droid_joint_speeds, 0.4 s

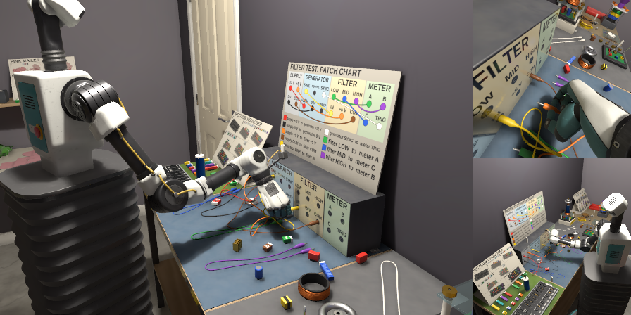R joints 15 24 83 -9 -93 113, 454 -500 58, 34 1 -94, -38 -91 -15, 0, tips 18 36 106, 19 56 108, 6 45 62, -10 43 56, -22 42 51. Torso joints 446. Base. Camera -435 -1139 637, 68 66 -32, 68 -73 -3

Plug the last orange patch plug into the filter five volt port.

[0.29, -0.04, -0.56, -0.04, 0.29, -0.02, 0.99, 0.000, 0.000, 0.000, 0.000, 0.000, 0.000, 0.000, 0.000, 0.000, 0.000, 0.000, 0.000, 0.000, 0.000, 0.000, 0.000, 0.000, 0.000, 0.000]
